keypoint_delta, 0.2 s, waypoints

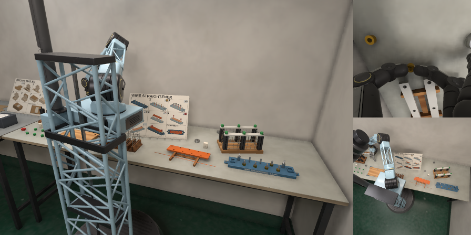R -674 630 1640, 0 100 1, -48 0 -88, 9, tips 0 -20 158, 30 115 164, 0 13 160, -30 114 165. Base. Camera 653, 1 36 93, 100 -2 0

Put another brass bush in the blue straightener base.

R500500499495499492504499508t500504498i500492505m500492496r500492505 B500500500
